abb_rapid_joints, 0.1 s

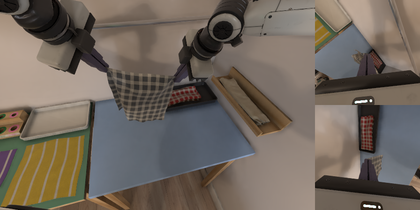R joints 114 22 -111 94 94 -52 -34, 565 -3 282, 40 30 -87, -85 -23 -48, 2. L joints 110 59 -86 126 79 -87 -33, 483 223 362, 56 -2 -83, 81 -18 56, 2. Torso joints 387. Base. Head 8 48. Camera 148 11 594, 66 9 -74, 14 -99 0
T_ROB_R: MoveAbsJ [114.0,22.0,-111.4,94.0,93.7,-52.1,-34.3], vmax, fine, tool0;
T_ROB_R: g_MoveTo 2.0;
T_ROB_L: MoveAbsJ [110.1,58.6,-86.3,125.8,79.4,-86.7,-33.2], vmax, fine, tool0;
T_ROB_L: g_MoveTo 1.9;
Set_torso [386.6];
Set_base [0.0,0.0,0.0];
Set_head [8.0,48.1];

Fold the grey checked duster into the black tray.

T_ROB_R: MoveAbsJ [115.2,20.8,-113.2,94.1,89.4,-52.6,-31.7], vmax, fine, tool0;
T_ROB_R: g_MoveTo 0.0;
T_ROB_L: MoveAbsJ [108.4,54.2,-88.4,125.7,74.0,-88.6,-22.6], vmax, fine, tool0;
T_ROB_L: g_MoveTo 0.0;
Set_base [-0.2,0.0,0.0];
